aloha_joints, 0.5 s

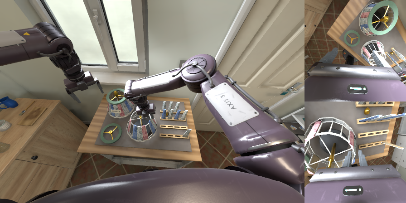R joints 95 -6 -125 71 -74 15 -4, 478 -34 202, -6 -27 -96, -17 -94 28, 20. L joints 125 42 -127 90 -78 25 162, 533 283 400, 0 0 -100, 49 -87 0, 110. Torso joints 931. Base. Camera 133 -6 806, 62 -7 -78, -11 -99 0
[2.174, 0.731, -2.214, 1.568, -1.358, 0.434, 2.824, 1.00, 1.661, -0.097, -2.184, 1.246, -1.289, 0.265, -0.072, 0.18, 0.931, 0.000, 0.000, 0.000]

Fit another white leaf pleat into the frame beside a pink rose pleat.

[2.175, 0.727, -2.212, 1.567, -1.360, 0.435, 2.826, 1.00, 1.754, 0.120, -2.148, 1.421, -1.288, 0.232, 0.106, 0.18, 0.931, 0.000, 0.000, 0.000]
